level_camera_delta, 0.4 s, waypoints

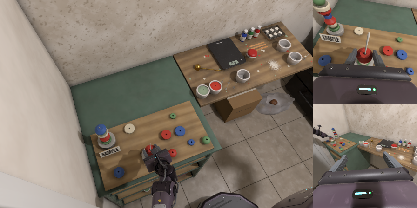R 815 906 455, -86 22 47, 47 -2 88, 110. L -25 1064 324, -35 63 69, 90 0 44, 48. Base. Camera 2033, 0 88 47, 100 0 0

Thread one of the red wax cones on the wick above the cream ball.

R500500500500500500500 L500523500500500500526 B500500500
